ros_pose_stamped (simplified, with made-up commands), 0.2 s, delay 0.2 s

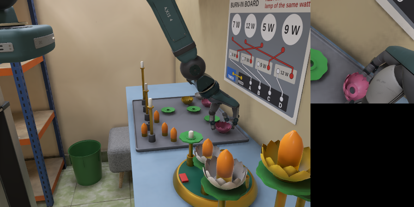R 694 -58 829, 0 0 -100, 99 -12 0, 33, tips 15 12 124, 15 75 125, 6 43 73. Base. Camera 371 -736 1193, 12 92 -36, 99 -15 -3
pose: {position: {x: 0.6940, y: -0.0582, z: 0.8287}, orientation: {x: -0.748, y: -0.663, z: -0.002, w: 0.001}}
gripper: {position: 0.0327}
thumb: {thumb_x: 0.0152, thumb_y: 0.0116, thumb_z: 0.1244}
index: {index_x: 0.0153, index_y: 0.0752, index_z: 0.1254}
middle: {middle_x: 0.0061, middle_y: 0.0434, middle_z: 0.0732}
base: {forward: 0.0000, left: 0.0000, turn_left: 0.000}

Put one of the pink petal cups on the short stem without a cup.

pose: {position: {x: 0.6930, y: -0.0593, z: 0.8325}, orientation: {x: -0.749, y: -0.663, z: -0.001, w: 0.000}}
gripper: {position: 0.0171}
thumb: {thumb_x: 0.0153, thumb_y: 0.0239, thumb_z: 0.1233}
index: {index_x: 0.0163, index_y: 0.0639, index_z: 0.1233}
middle: {middle_x: 0.0061, middle_y: 0.0434, middle_z: 0.0691}
